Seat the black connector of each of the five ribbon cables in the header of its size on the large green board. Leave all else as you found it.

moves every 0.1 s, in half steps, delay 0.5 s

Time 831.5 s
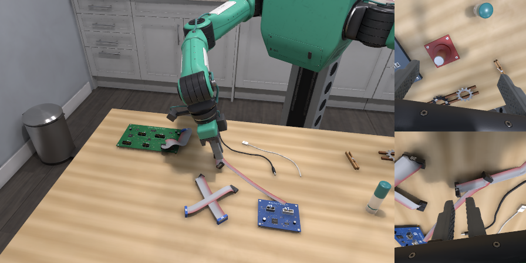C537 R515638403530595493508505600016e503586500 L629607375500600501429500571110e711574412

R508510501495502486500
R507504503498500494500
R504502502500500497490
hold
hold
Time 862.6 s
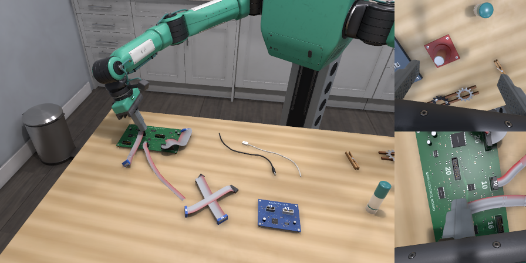C537 R455643440536593493481499402000e478590527 L630607375500600501429500571110e711573413

hold
hold
R512494499500498500500
R521460492498494504500
R540438474493486510500
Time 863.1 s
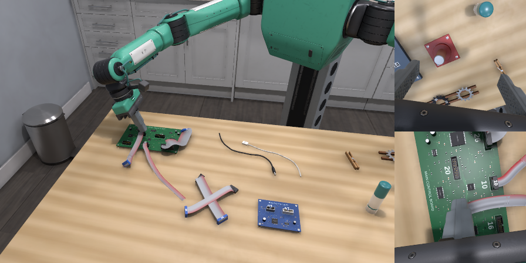C537 R455644440535593492481499402000e479590526 L630607375500600501429500571110e711573412

R556438458488478518537
R568458447487472519500
R567474443487472519500
R568486440489474520500
R568488440489474520500
R570492440489472520500
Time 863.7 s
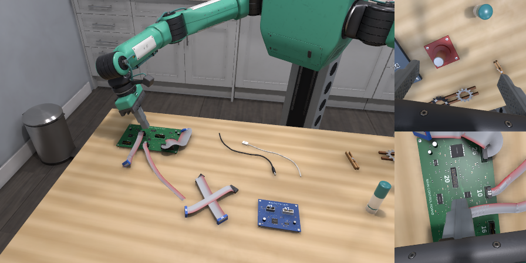C537 R461636435531595491489494401000e478586527 L629607375500600501429500571110e711573413

R570494440491472521500
R570496440491472521500
R570498440492472520500
R570502440493474522500
R569504441495474523500
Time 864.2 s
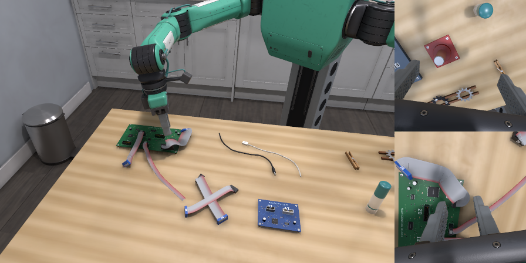C537 R481630418515598487518484403037e485582517 L629607375500600501429500571110e711573413

R569508441496472522500
R569512441496472522500
R567520443496474522500
R563526448497474524500
R550532460499478520500
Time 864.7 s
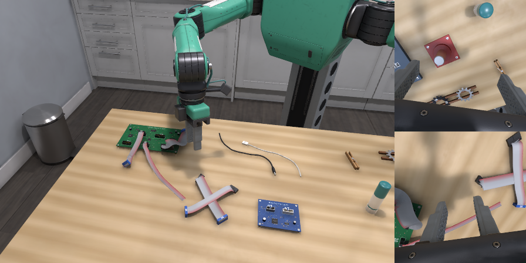C537 R501630400498598482546485413037e499579502 L629607375500600501429500571110e711573413

R533536474499482516500
R516532488499490508500
R506522498498496504500
R502510503
hold
